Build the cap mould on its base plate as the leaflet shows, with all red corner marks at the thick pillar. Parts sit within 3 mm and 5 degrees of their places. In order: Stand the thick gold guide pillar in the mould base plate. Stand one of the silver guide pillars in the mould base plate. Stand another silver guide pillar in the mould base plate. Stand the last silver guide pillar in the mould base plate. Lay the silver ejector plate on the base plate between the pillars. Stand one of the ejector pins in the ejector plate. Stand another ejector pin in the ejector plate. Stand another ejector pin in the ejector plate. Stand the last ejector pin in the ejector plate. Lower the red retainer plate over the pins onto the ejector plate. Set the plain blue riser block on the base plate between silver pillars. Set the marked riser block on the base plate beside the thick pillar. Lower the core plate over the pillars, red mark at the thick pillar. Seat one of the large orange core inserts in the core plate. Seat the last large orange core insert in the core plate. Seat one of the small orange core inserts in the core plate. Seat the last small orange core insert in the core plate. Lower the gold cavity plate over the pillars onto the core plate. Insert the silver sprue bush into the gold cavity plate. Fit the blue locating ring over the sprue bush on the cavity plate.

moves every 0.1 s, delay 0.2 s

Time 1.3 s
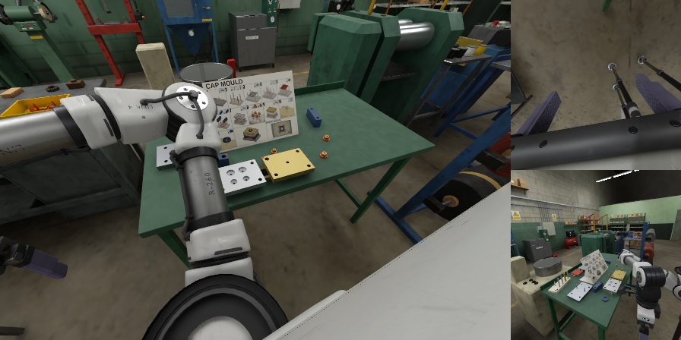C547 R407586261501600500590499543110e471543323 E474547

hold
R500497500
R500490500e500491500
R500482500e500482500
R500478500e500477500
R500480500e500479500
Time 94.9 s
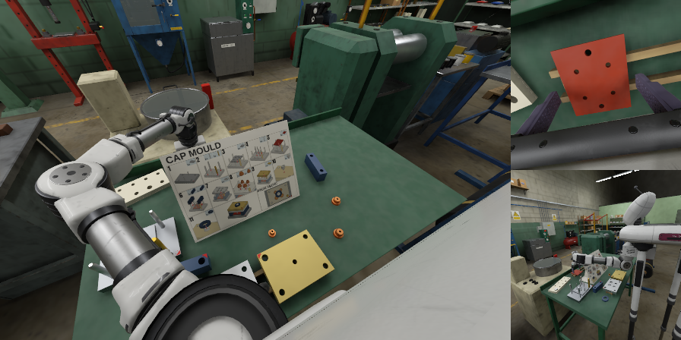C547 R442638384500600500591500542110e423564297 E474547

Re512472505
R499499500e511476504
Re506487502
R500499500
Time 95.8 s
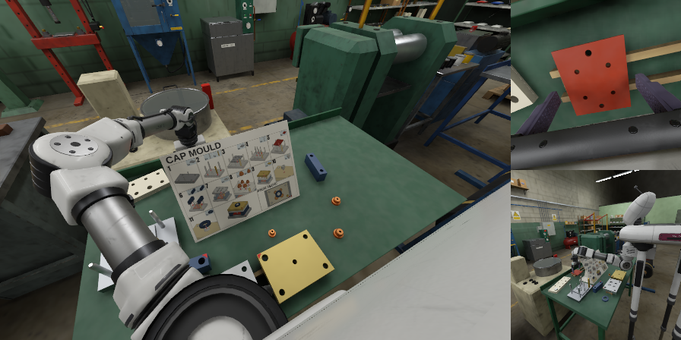C547 R442639384500600500591500542110e428552299 E474547

R499517501
R499516500
R501510500
R500504500
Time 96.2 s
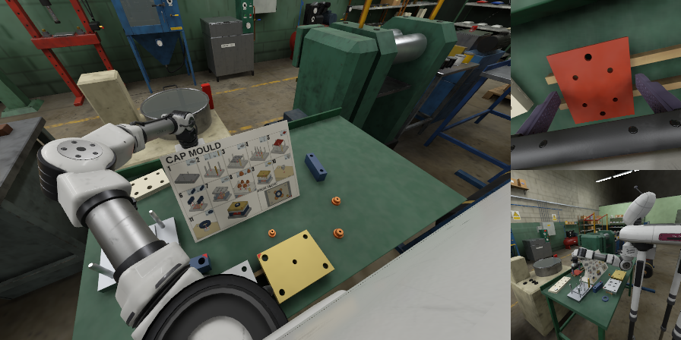C547 R442644384501600500591499542110e428556300 E474547

R500500500
R500500500500500500460
R500500500500500500460
R500500500500500500460
hold
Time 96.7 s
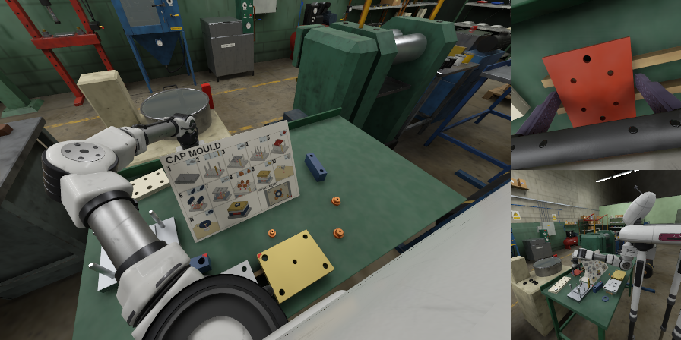C547 R442645384501600500591499542110e428557300 E474547

R500500500500500500460
R500500500500500500490
R500500500500500500490
R500500500500500500490
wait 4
R499489499e501491498
R496478497e500484494
R488466493e497479488
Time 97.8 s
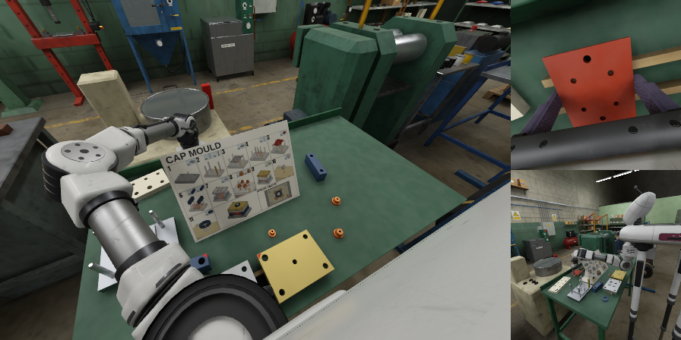C547 R442645384501600500591499542102e428556300 E474547

R480461486e489486481
R470462481e483491472
R463466477
R460469475e482496470
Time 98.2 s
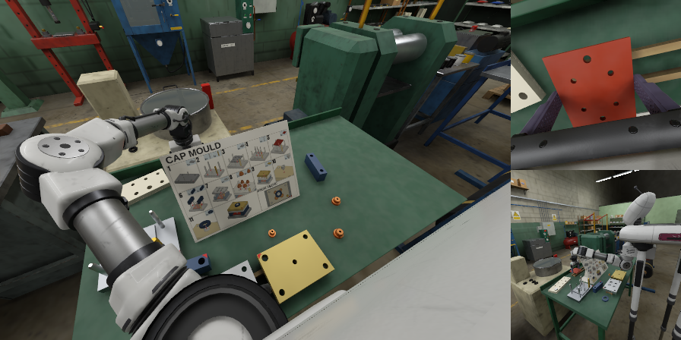C547 R436633380501600500591499541102e424550292 E474547

R461470474e484496471
R461472473e484500470
R462472471e485502469
R467474466
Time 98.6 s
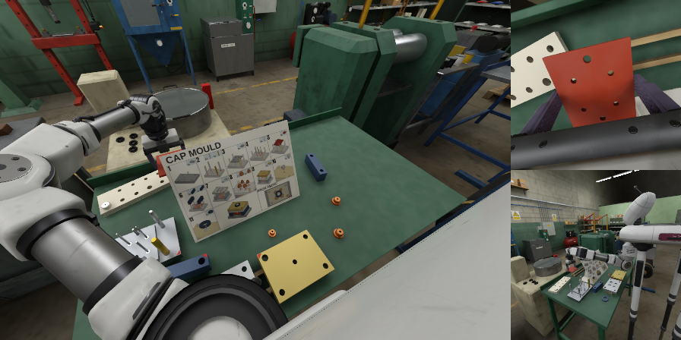C547 R419621370501600500591499541102e417548279 E474547

R473476459e486500460
R482481453e488497454
R490487449499499500500e491495450
R501492447e491503448
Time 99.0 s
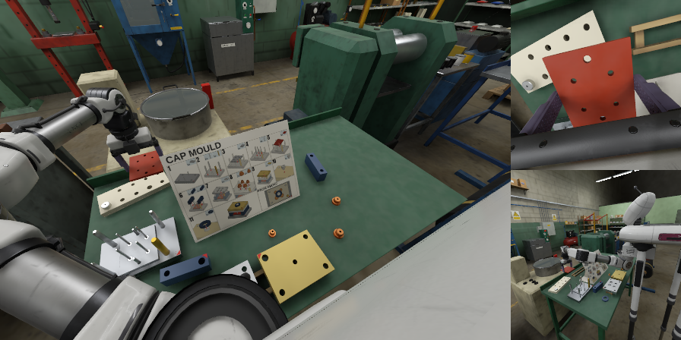C547 R405610353500600501591499541102e411548262 E474547

R508495447e494504447
R512498446500500500500e499500447
R514500446e504495447
R515501447e507496448
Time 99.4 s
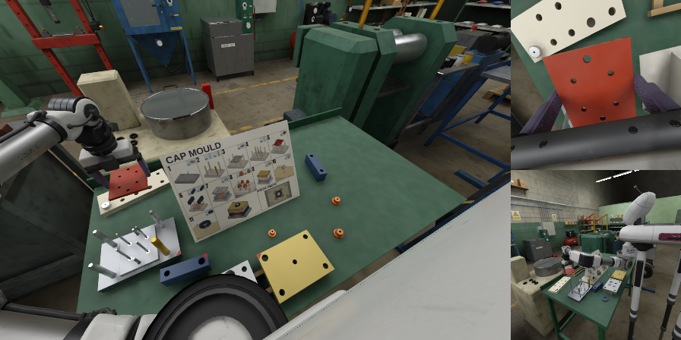C547 R407608330500600500591500542102e408548240 E474547

R514503448e509499450
R513506451e511501453
R512510457e511504459
R509514469e508506471
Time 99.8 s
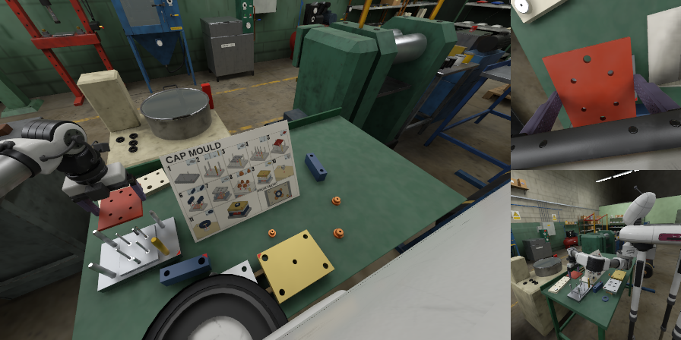C547 R411610311499600500591501542102e411548218 E474547

R506515482e504506484
R503510493e502502494
hold
hold
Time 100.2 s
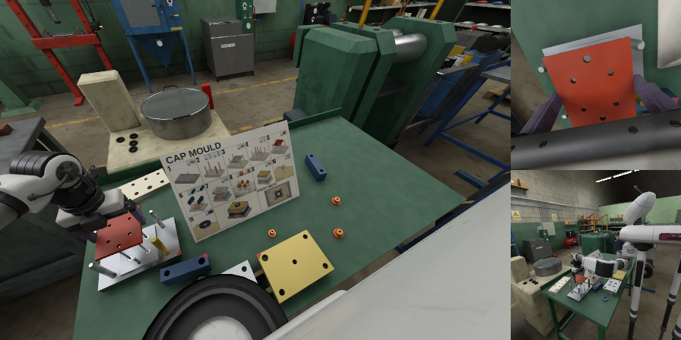C547 R414616300500600500591500542102e414550210 E474547

R500497500
hold
hold
R500503499
R500508499
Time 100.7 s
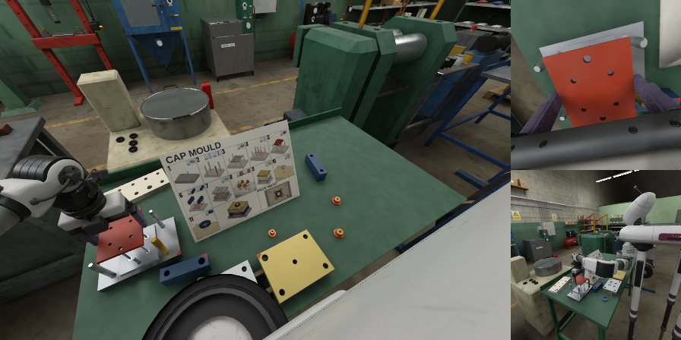C547 R414616300500600500591500542102e414550210 E474547

R500511499500500499500
R500510500
R500509500
R500508500
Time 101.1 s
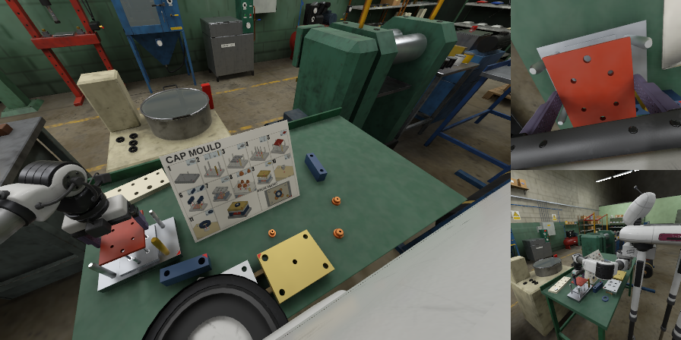C547 R414621299501600500591499542102e413553210 E474547

R500507500
R500506499
R501503499
hold
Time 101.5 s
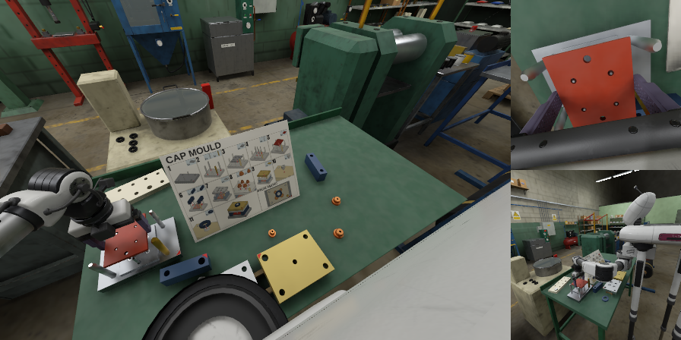C547 R414625300501600500591499542102e412555210 E474547

R500497500
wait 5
R500497500
hold
hold
hold
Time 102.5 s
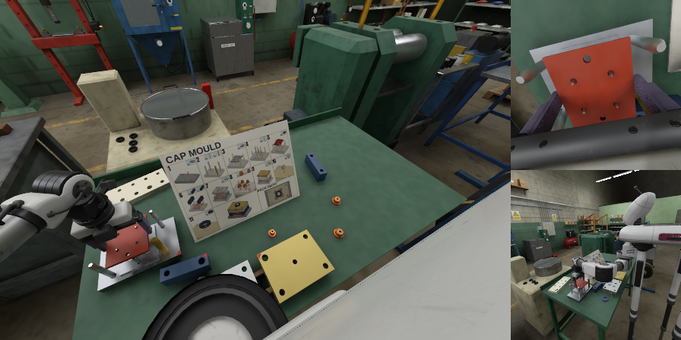C547 R414626300501600500591499542102e412555210 E474547

R500506499
R500514499e498505503
R501519500e498505503
R501519500
R500519499
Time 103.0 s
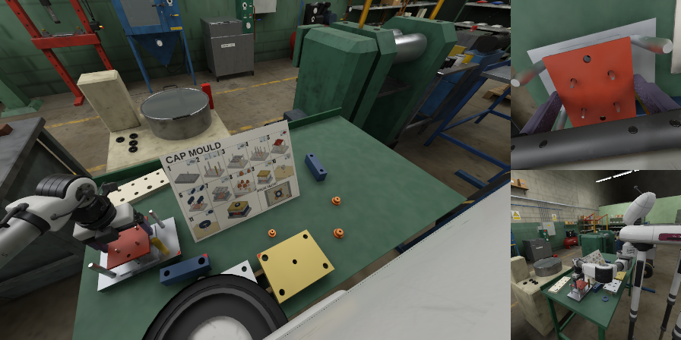C547 R414630299501600500591499542102e411557210 E474547

R499517499
R500513499
R500509500
hold
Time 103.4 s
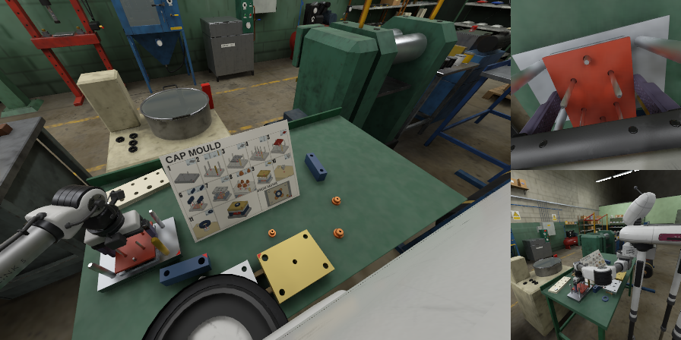C547 R414639299501600500591499542102e410562211 E474547

R500501500
hold
hold
R500503499499500500510
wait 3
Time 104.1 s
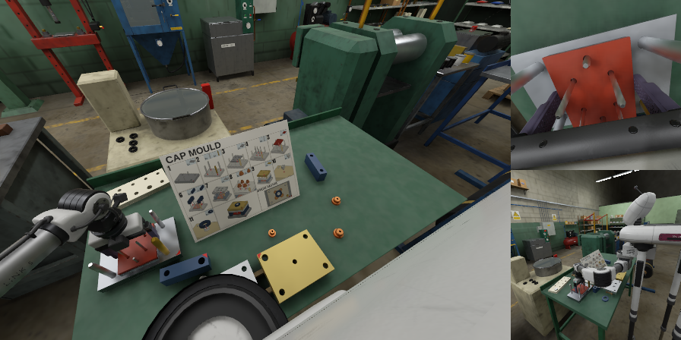C547 R414640300500600500591499542102e410562211 E474547

R500502500
hold
hold
hold
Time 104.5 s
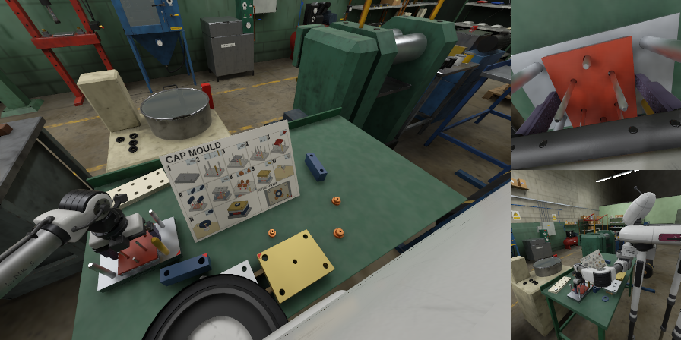C547 R414641299500600500591500542110e410562211 E474547

R500486500
R500471500e504483497
R500460500e506477495
R500456500500500500460e507477495
R500453501500500500460e507479496
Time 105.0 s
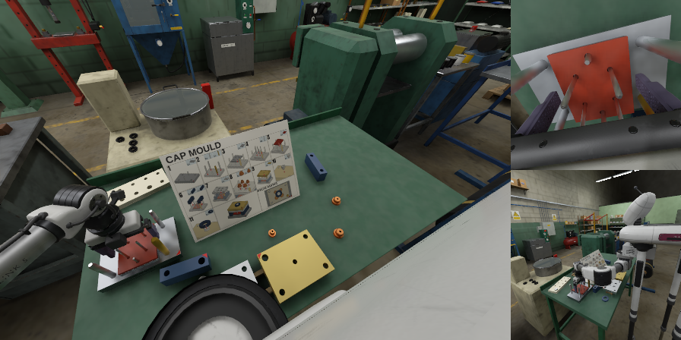C547 R414631299500600500591500542110e411557211 E474547

R500451501500500500460e507479497
R500449500500500500460e508478498
R501448500500501499473e505487499
R503454502e500498502
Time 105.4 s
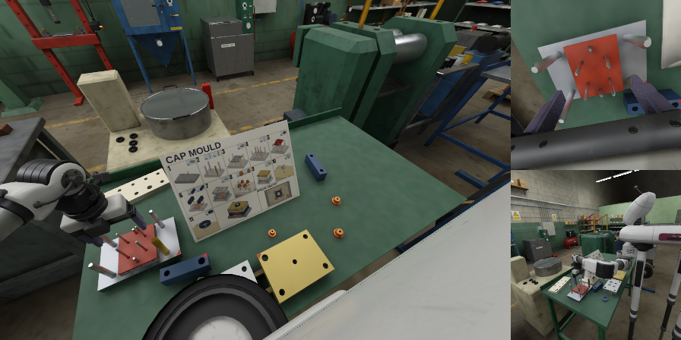C547 R414610299500600500591500542073e415548209 E474547

R506463504
R515473509500501500500
R526478515
R537485522500502500500e497485525
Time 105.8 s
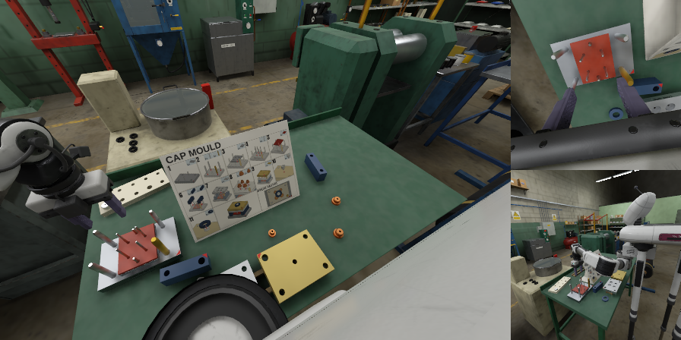C547 R417594301500600500591500541060e415545211 E474547

R545491527e492493533
R549496529500502500500e489501540
R549499529e492498543
R549500529e493499547
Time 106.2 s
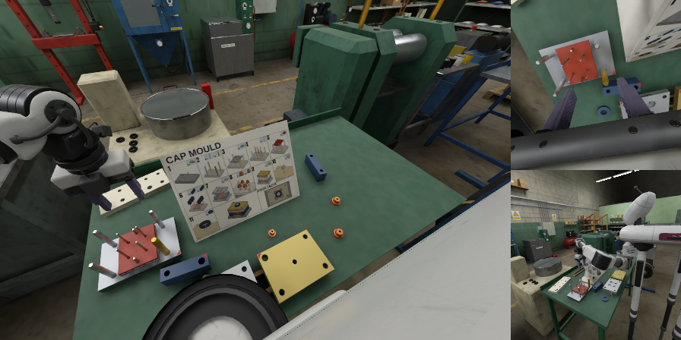C547 R432590310500600500592500539060e412542224 E474547

R550500528500501499500e494503551
R550501529500502499500e498501552
R549501529e500506556
R550500529501501500500e505503557
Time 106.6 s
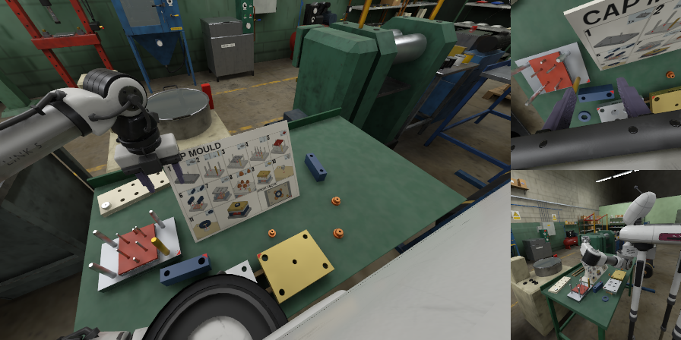C547 R455590323500600500593500537060e411541245 E474547

R550500528501502500500e512496554
R549500528e516498555
R549500528500501500500e517506557
R549500529500501499500e522503555
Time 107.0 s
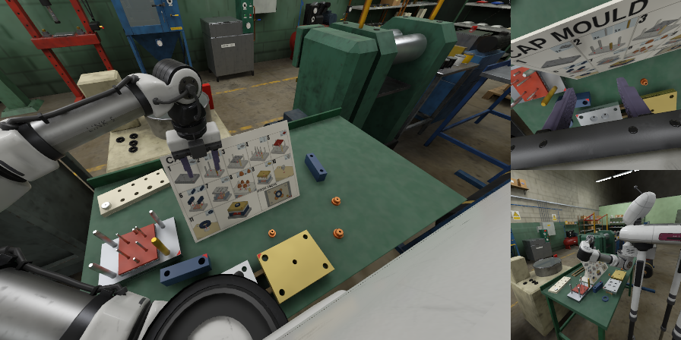C547 R474590333500600500594500535060e415541269 E474547

R549500529500502500500e528494549
R550500528501502500500e531496547
R550500528e532508549
R549500529501501499500e534511547
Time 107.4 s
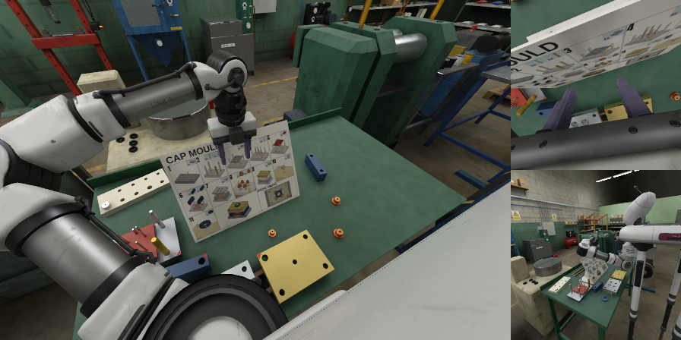C547 R494590344500600499594501533060e427541291 E474547

R549501529e539505542
R549500528501502500500e542499537
R549499528e545499534
R549499528501502500500e547498530
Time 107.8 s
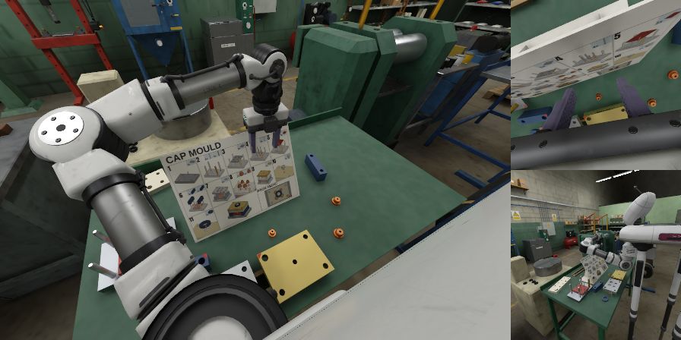C547 R518590357500600500595500532060e443543309 E474547

R549500529e548501527
R549500529501501500500e550504525
R549500529501501500500e553504522
R548501529501502500500e555504518
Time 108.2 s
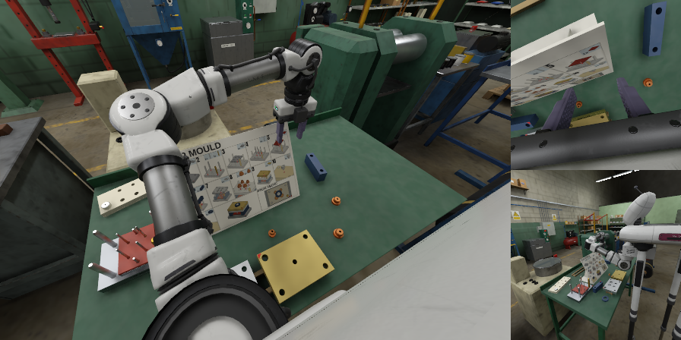C547 R536590367500600500595500530060e464544321 E474547

R548502529e556506514
R546509527501502499500e555511512
R541516525e550514509
R531526520501502500500e539517507
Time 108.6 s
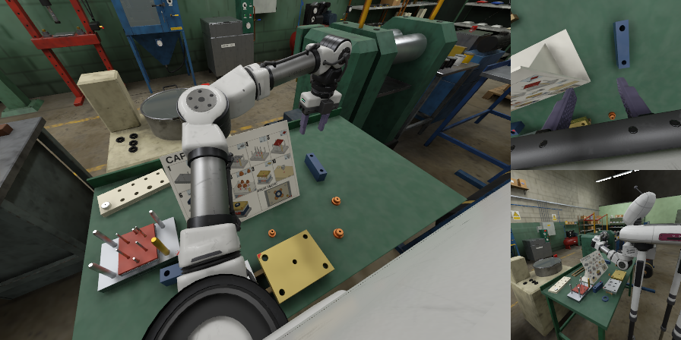C547 R557590379500600500596501528060e488547327 E474547

R522534515e526519505
R512544509501502500500e510522505
R505551505e500525506
R501555502e495525506
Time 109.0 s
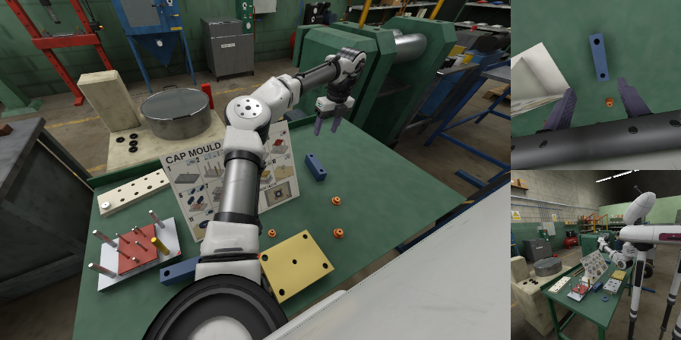C547 R569602386499600500597501526060e500555329 E474547

R499554501500501499500
R499546501
R499536501501501500500
R500520500
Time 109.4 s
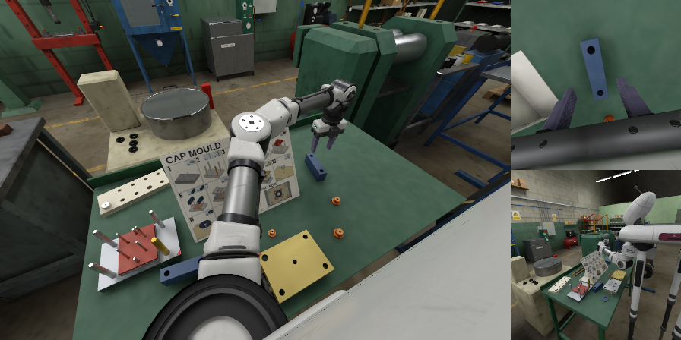C547 R570625387500600500597500524060e499566332 E474547

hold
hold
hold
R500507499
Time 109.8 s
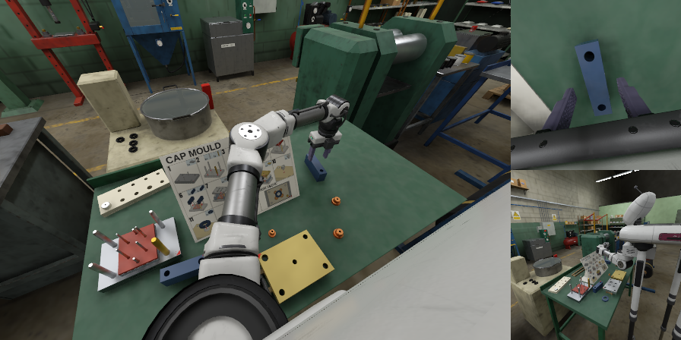C547 R570632387500600501597500524060e498569332 E474547

R500514497500501499500
R500519497e498505501
R500519499e499505500
R500518500
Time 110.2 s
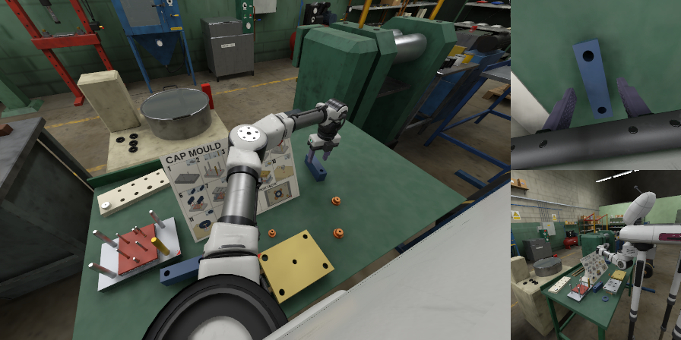C547 R570637386501600500597499523060e497570332 E474547

R500517500500500500460
R500512500500500500460
R500506500500500500460
R500501500500500500460
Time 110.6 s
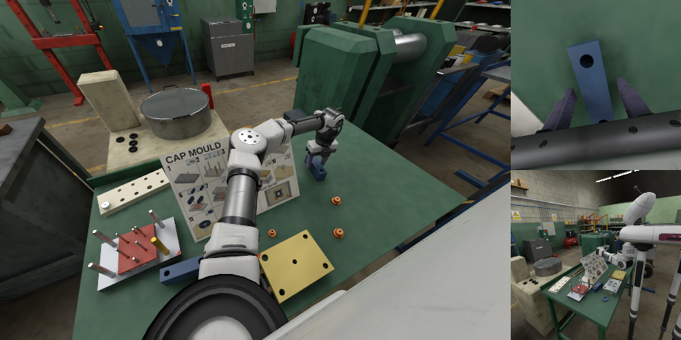C547 R570643386501600500597499523050e498573332 E474547

R500500500500500500464
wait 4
R500491500
R500481500
R500465500
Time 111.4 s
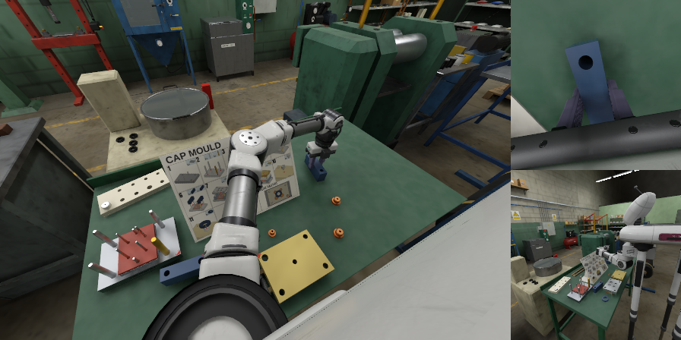C547 R570643385500600500597499523034e497574332 E474547

R501453499e499475498
R501445499
R501448500
R500456500
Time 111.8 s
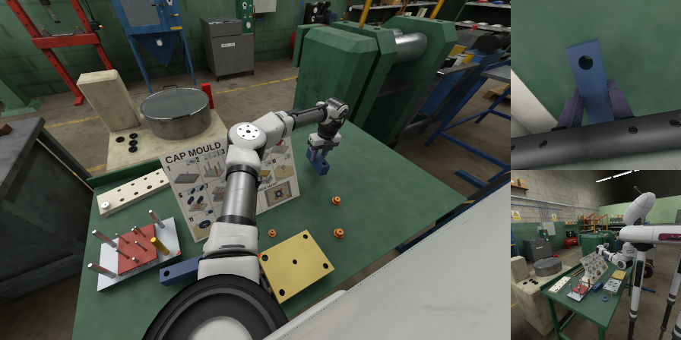C547 R570626385500600500597499523034e497566331 E474547

R500467499
R500479499
hold
hold
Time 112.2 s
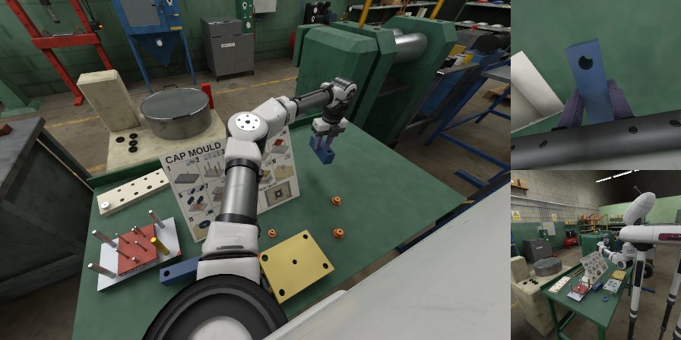C547 R570616385501600500597499523034e498561331 E474547

hold
B499500500
B497503500
B492507500
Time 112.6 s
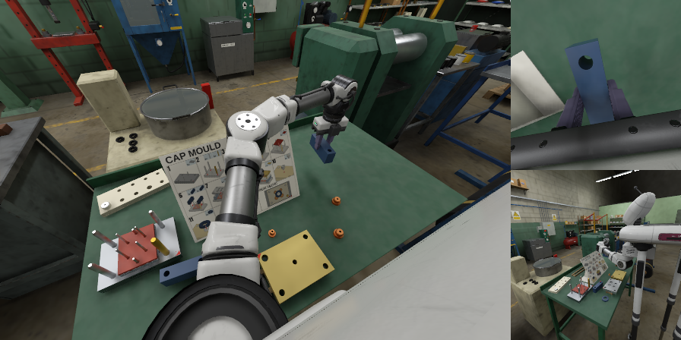C547 R570616385501600500597499523034e498561330 E474547

B487513500
B482518500
B477524500
B472528501
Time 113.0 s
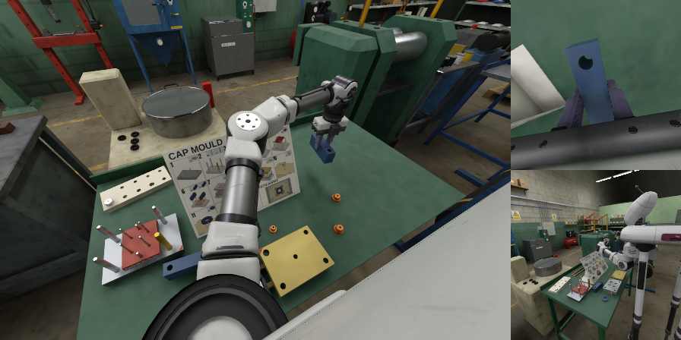C547 R570617385500600500597499523034e498561330 E474547

B467532501
B464535500
B461539500
B459541500
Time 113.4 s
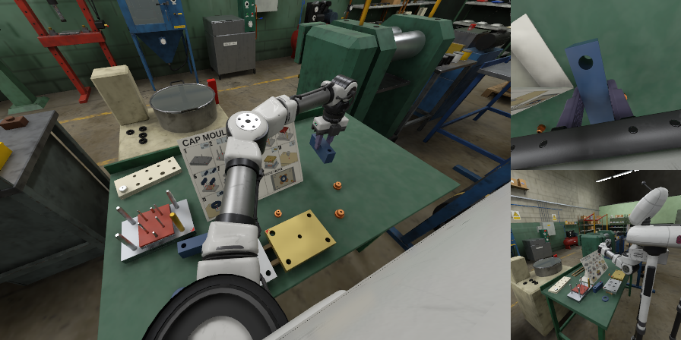C547 R570616385500600500597499523034e498561330 E474547

B457543501
B456544500
B455544500
B455544500
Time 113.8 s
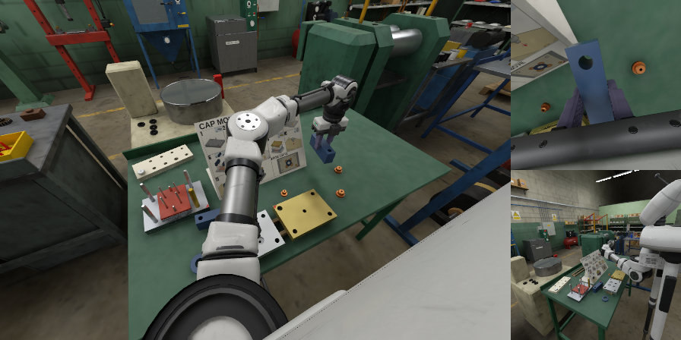C547 R570616385500600500597499523034e498561330 E474547

B457543501
B459541501
B461539501
B463536500
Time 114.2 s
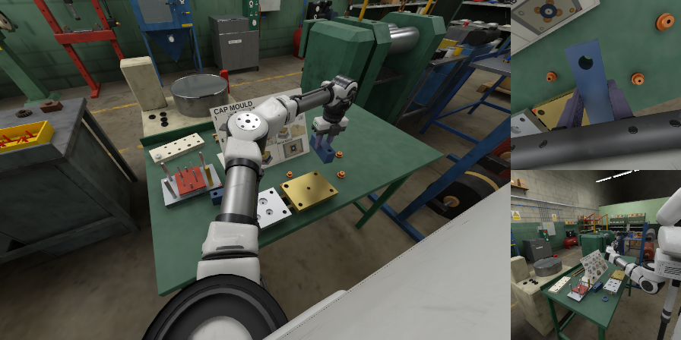C547 R570616386501600501597499523034e498561331 E474547

B466533500
B471529500
B476524500
B481519500
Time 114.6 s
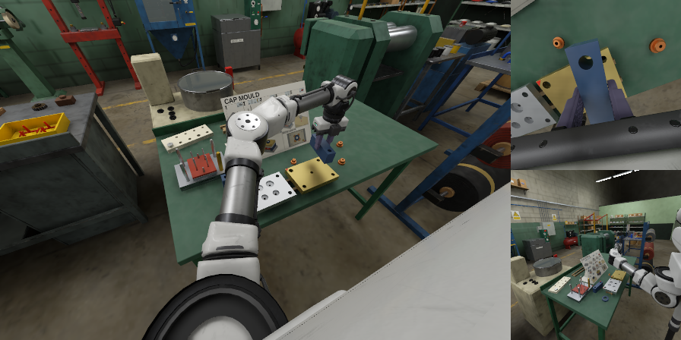C547 R570616386501600501597499523034e498561331 E474547

B485514500
B490509500
hold
hold
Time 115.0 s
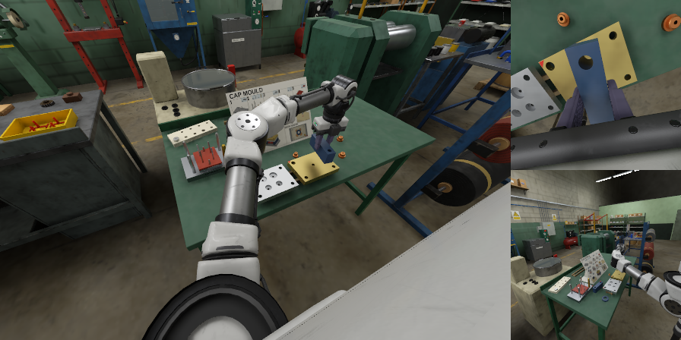C547 R570616386501600501597499523034e498561331 E474547

hold
R496485499
R490474498
R478470500500499500500
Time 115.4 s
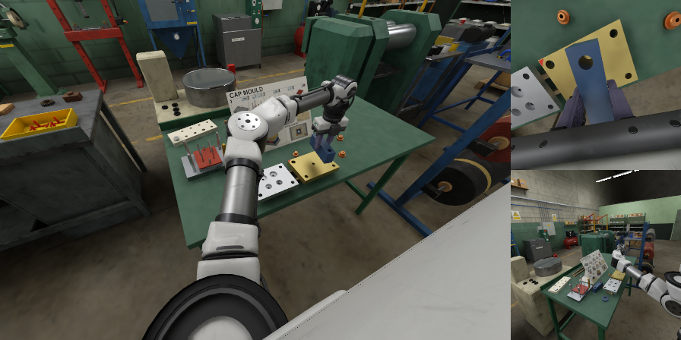C547 R570616385500600500597500523034e497560330 E474547

R466476501500498500500
R454483502500498500500e459490494
R448487501500498500500e455491492
R445490500500498500500e455494491
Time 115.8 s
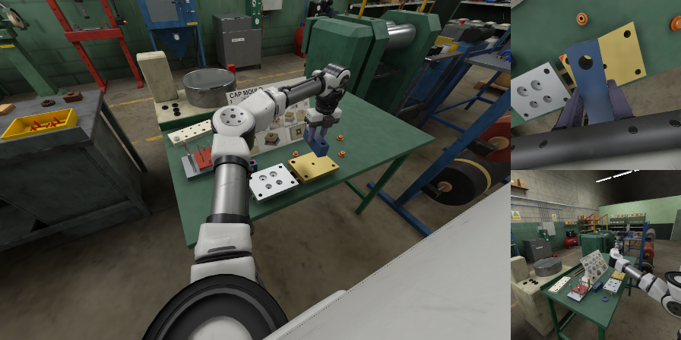C547 R554607386501600501597499525034e486556329 E474547

R445492500500498500500e456496489
R445493501500497500500e460495488
R446492501499497500500e463495486
R446491501500498500500e464497485
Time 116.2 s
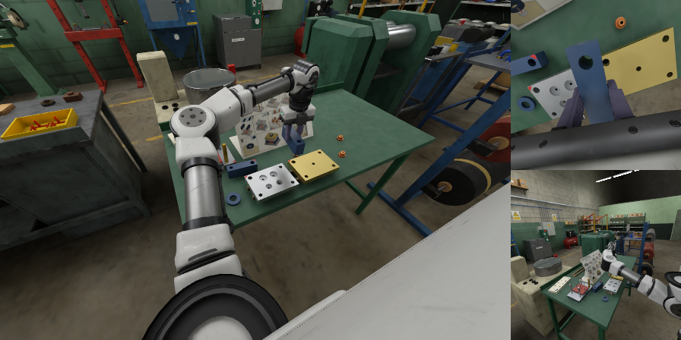C547 R531606387501600501596499528034e467555325 E474547

R445492501500498500500e466497484
R445493501500497501500e468497483
R445493501500497501500e471498483
R446492501500498500500e473498483
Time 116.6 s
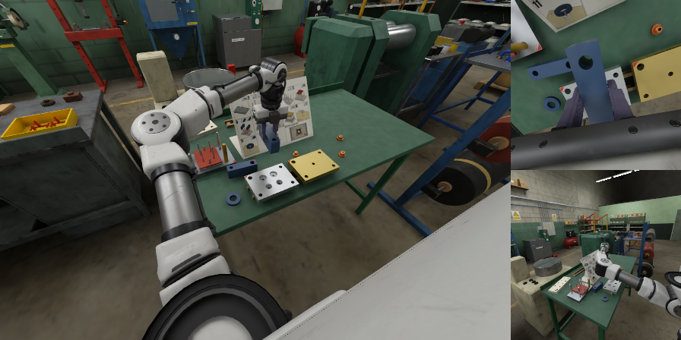C547 R508605388500600501595500532034e453555319 E474547

R445492501500498500500e475498483
R446491501500497500500e477498483
R446492501500497500500e480499485
R446492501500498500500e481500484
